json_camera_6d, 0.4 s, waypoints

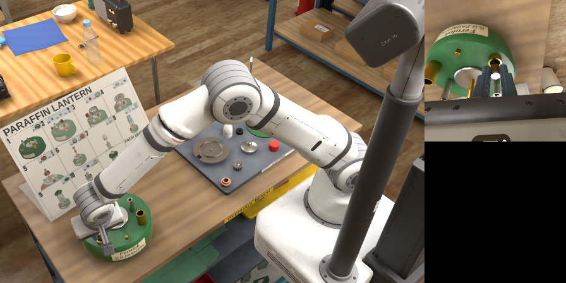R -285 233 1142, -16 48 86, -87 35 -36, 15. Base. Camera 1074, 0 -72 -69
{"arm": {"position": [-0.285, 0.233, 1.142], "rotation": [0.470, 0.806, -0.361, -0.868, 0.345, -0.358], "gripper": 0.015}, "base": [0.000, 0.000, 0.000]}

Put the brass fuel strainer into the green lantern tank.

{"arm": {"position": [-0.285, 0.237, 1.146], "rotation": [0.470, 0.805, -0.362, -0.868, 0.345, -0.358], "gripper": 0.009}, "base": [0.000, 0.000, 0.000]}
